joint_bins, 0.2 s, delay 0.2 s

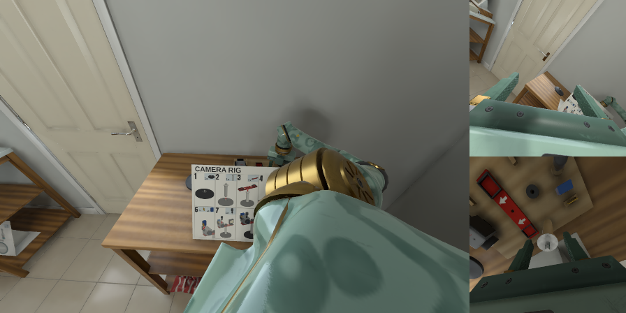R joints -48 48 57 96 -151 111 21, 137 -652 128, 1 1 -100, -100 -6 -1, 60. L joints -25 44 25 137 -86 44 -33, 370 249 344, 68 -73 -7, -64 -64 43, 110. Torso joints 457. Base. Head -63 38. Camera 71 -77 646, 36 -70 -62, -89 -46 0

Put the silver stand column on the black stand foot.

128 128 128 128 128 128 128 139 128 128 128 128 128 128 128 255 128 128 128 128 128 128
